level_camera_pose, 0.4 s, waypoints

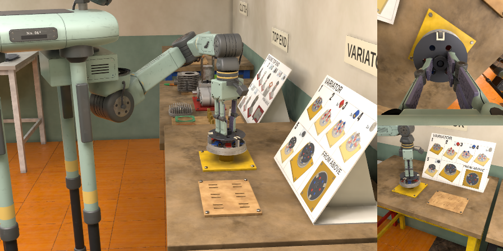R 110 442 1410, 0 100 0, -84 0 -55, 29. Base. Camera 555, 0 30 96, 100 1 0
R528610603500600500416500445029 B500500500

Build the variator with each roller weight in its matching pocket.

R528613603500600500416500445023
